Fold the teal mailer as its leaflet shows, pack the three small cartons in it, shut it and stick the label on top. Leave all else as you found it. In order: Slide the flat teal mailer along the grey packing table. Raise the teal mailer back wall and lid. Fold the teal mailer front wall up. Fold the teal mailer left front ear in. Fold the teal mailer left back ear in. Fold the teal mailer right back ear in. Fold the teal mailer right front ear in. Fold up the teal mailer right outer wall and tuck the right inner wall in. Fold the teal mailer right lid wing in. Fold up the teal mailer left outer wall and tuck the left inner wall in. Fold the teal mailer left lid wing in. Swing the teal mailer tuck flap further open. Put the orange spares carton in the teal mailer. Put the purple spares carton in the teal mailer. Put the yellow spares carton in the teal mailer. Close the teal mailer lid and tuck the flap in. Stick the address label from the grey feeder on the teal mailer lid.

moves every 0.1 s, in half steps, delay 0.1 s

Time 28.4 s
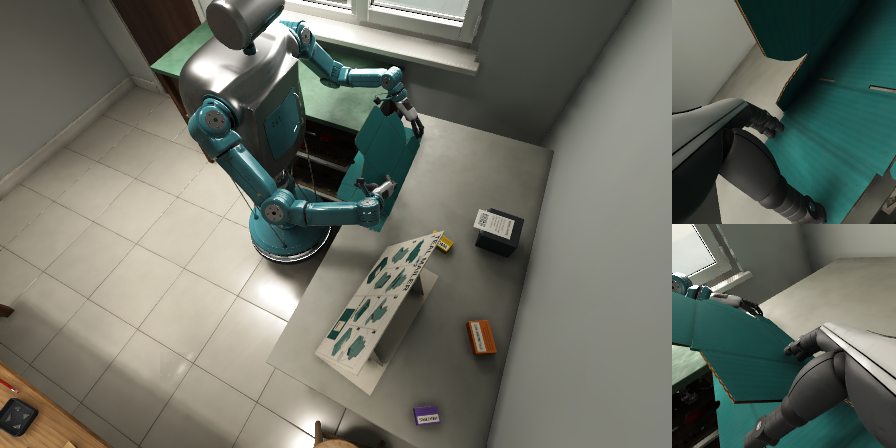C559 R516733433465547581594518530096t515488623i521606624m498615623e440711393 L555754515502600499425502566096t518510622i521395624m503392625e478722570

R548482475535554525500m502496501
R553486472535554525500m503495502 Lt495495501m502503501
R555494471534554527500m504494502
R554504468531552531500m505495501 Lt494494501m503504502
R535510453522540526500m504496501
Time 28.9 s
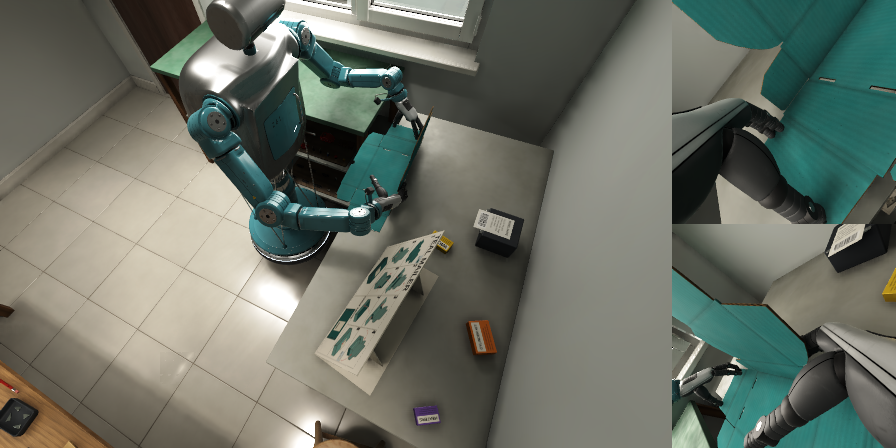C559 R530727426504513599592539492096t515488623i521606624m501610625e435716394 L555754515502600499425502566096t518511622i521395624m503392625e478722569

R507508434512526518500 Lt493494501m503505502
R483508415504514509500
R468506407e474486456 Lt493494501m503506502
R474504433 Lt493494501
R491500471 Lt492494501m503506502
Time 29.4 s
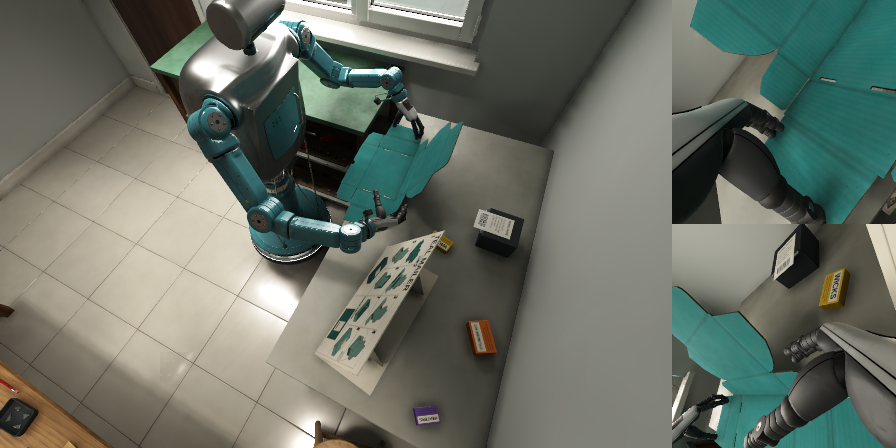C559 R528729406520506598584550480096t515488623i521606624m504607626e430716389 L555754515502600499425502566096t517511622i521395624m503393625e478722569

Lm503506502
Lm503507502
Lm503507502
hold
Lm503507502
R503504503 Lm503508502
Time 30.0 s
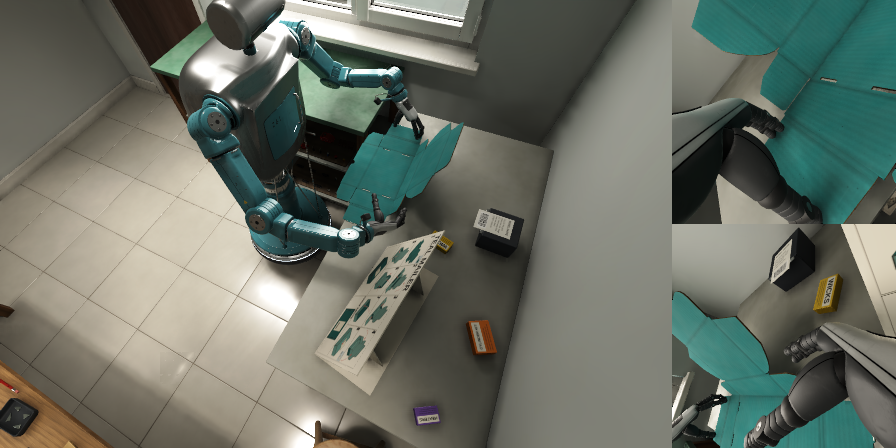C559 R527728405520506598584550480096t515488623i521606624m504607626e429715387 L555754515503600499425502566096t514510623i521395624m504393625e478722569

hold
Lt497495500
Lt498496501
Lt500496501m502508502
Lm502509502
Lt501495501
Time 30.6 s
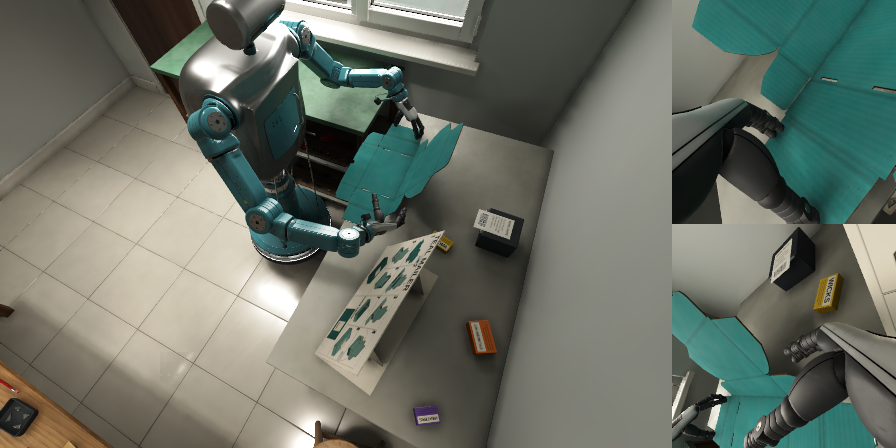C559 R527729405519506598584550480096t515488623i521606624m504607626e429715387 L555754515503600499425503566096t512510623i521395624m504394625e478722569

Lt502495501
Lt502496501m502509502
Lt503496501
hold
Lt503496501m502510502
Lt504496501
Lm501510502
Lt504496501
Lt505496501
Lm501511502
Lt506496501
hold
hold
Lt506496501
hold
Lt507496501m500511502
hold
Lm500512502
Lt508496501
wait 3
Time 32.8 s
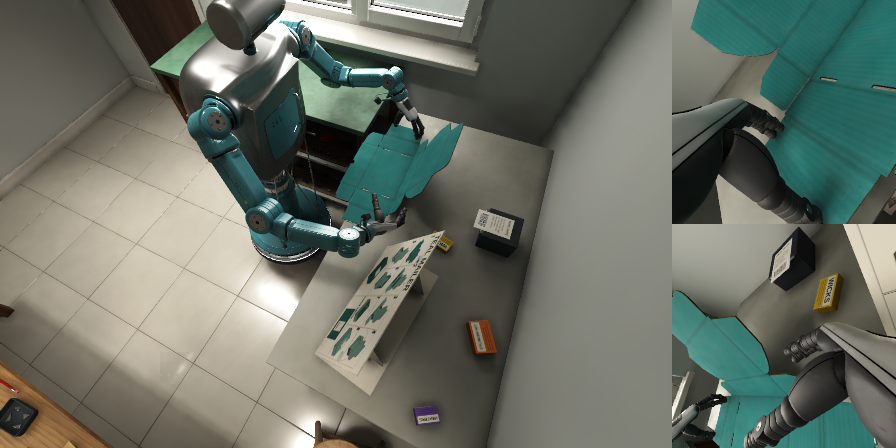C559 R528729405519506598584550480096t515488623i521606624m504607626e429715387 L556754515503600499426503567096t515510622i521395624m504394625e478722570

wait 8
Lm500512502
hold
hold
hold
hold
hold
hold
Lm501513503
hold
hold
hold
hold
hold
hold
hold
Lm501512501
hold
hold
hold
R470492496481480485500 L474500495502512507500t505494502i500502501m500514502
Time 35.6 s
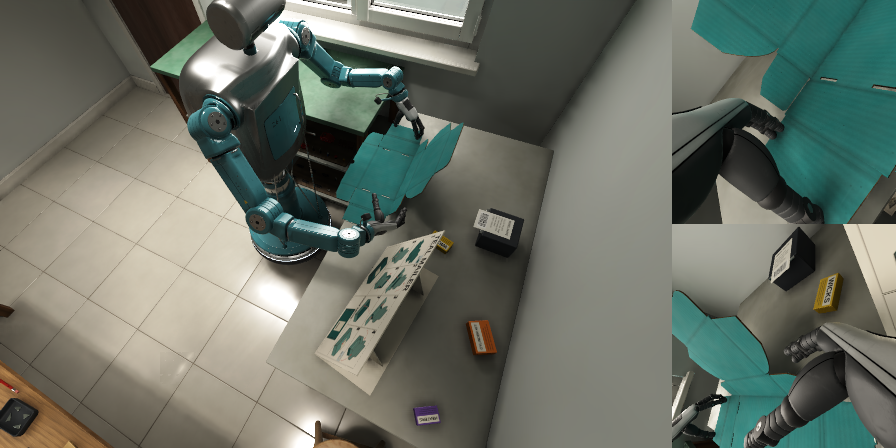C559 R528729405519506598584550480096t515488623i521606624m504607626e429715387 L556754515503600499426503567096t516510622i521395624m504396625e478722570

R441482495462462470500 L457476491502528507500t505497501i500499500m500510502
R442488502456454462500 L440468485503546505500t499501501
R456502511458452462500 L429470480503560503500t496504500m500493500
R465510516458452462500 L423480478504568501500t495505500m500489499
R469510517458454462500 L422482476502568500500m500490498e508484518
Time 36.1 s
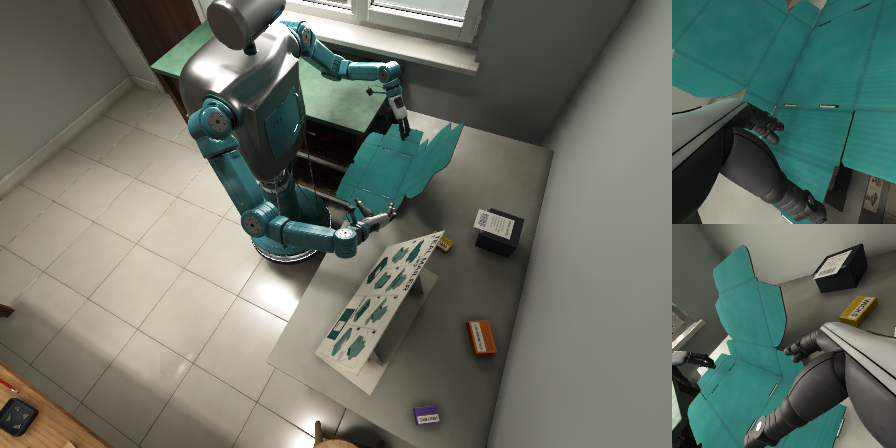C559 R515728406492537592598520501096t515488623i521606624m504607626e426713383 L542748512500600501455499590096t518510624i521394624m504402627e479718576

R471510517458454462500 L418484475501564502500m500494498e506490508
R476510521458454462500 L414490472501560502500
R493512527458452462500 L409500467501552502500m500499500
R511512530456454462500 L403508461501544502500
R519512532456454462500 L401512458501540502500
